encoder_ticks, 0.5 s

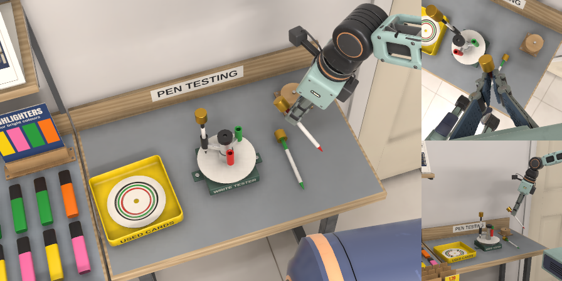R joints 66 44 84 114 -45 50 -10, 511 36 194, 23 24 -94, 72 -69 0, 7. Torso joints 310. Base. Camera -150 302 1159, 55 -8 -83, -23 -97 -6
2794,2550,3007,3345,1540,2618,1935,7,310,0,0,2048

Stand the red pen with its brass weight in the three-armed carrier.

2887,2698,3127,3363,1568,2613,1716,0,310,0,0,2048
